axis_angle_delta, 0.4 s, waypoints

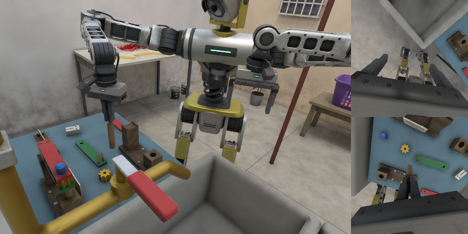R 404 -310 206, 0 0 -100, 3 -100 0, 7. L 294 121 278, 0 0 -100, 0 -100 0, 110. Base. Camera 942 42 568, -85 -20 -49, -26 96 6

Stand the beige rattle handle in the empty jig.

right position: -2.0 11.9 0.1; rotation: 0.02 0.00 -1.00 28.3; gripper: 0.0
left position: 0.0 0.0 0.0
base: 0.0 0.0 0.0
